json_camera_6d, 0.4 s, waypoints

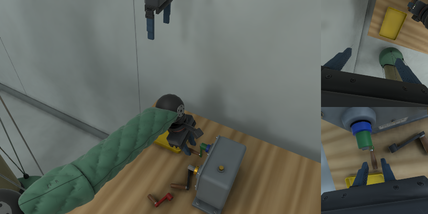R 105 143 938, 37 67 65, -47 73 -49, 32. L -5 -266 885, -2 71 71, -42 64 -65, 110. Camera 821, 1 -71 -71
{"right": {"position": [0.105, 0.143, 0.938], "rotation": [0.801, 0.130, -0.584, -0.474, 0.735, -0.486], "gripper": 0.032}, "left": {"position": [-0.005, -0.266, 0.885], "rotation": [0.907, 0.307, -0.288, -0.421, 0.636, -0.647], "gripper": 0.110}}

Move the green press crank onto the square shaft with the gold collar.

{"right": {"position": [0.115, 0.159, 0.955], "rotation": [0.797, 0.128, -0.590, -0.475, 0.735, -0.483], "gripper": 0.032}, "left": {"position": [-0.006, -0.266, 0.884], "rotation": [0.907, 0.307, -0.288, -0.421, 0.635, -0.647], "gripper": 0.110}}
